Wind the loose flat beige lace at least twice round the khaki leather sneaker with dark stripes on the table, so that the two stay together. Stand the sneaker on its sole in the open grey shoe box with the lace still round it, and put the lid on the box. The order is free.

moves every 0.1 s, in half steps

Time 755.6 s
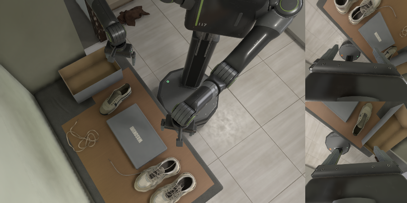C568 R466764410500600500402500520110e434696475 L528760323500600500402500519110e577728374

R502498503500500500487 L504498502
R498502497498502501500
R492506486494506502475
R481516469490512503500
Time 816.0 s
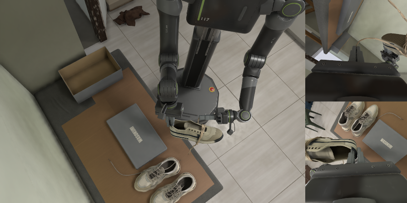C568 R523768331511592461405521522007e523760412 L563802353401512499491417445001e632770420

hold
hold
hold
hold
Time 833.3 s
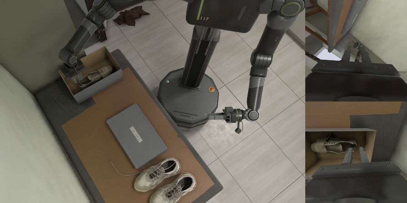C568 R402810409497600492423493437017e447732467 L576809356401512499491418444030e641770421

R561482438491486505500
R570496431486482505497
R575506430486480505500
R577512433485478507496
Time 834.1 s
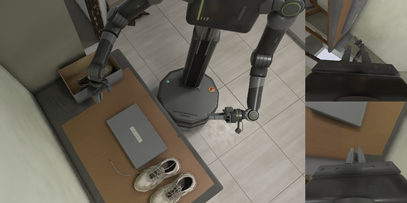C568 R434815379493594468448469421004e461748465 L576809356401512499491418444030e641770421

R582524439480478510500
R583524441480478510500
R582522442481480512500
R580522443481482512500
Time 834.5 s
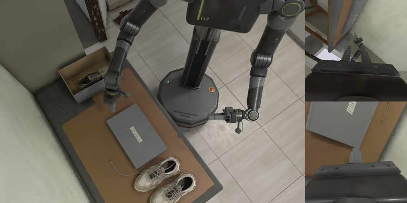C568 R452821365491588454464454419000e475759461 L576809356401512499491418444030e641770421

R582522442480484513500
R584522445481486515500
R584520448483486513500
R580518450484488512500
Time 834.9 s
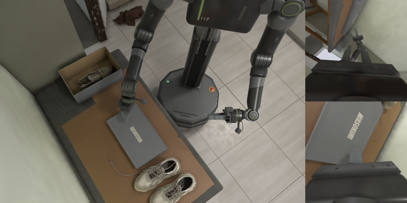C568 R470826353488580441478440423000e493766456 L576809356401512499491418444030e641770421

R574518455486490511500
R561514465489492509500
R543508477494496505500
R523504487497498502500
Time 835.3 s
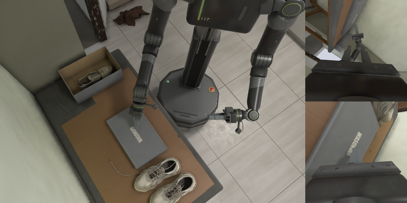C568 R482829346487575435485434427000e505769451 L576809356401512499491418444030e641770421

R508502497
R501500502
hold
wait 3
R497498500
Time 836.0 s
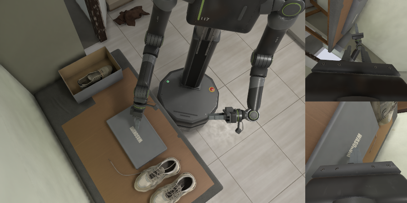C568 R483829345487575435486433427000e506769450 L576809356401512499491418444030e641770421

hold
R497498500
hold
hold
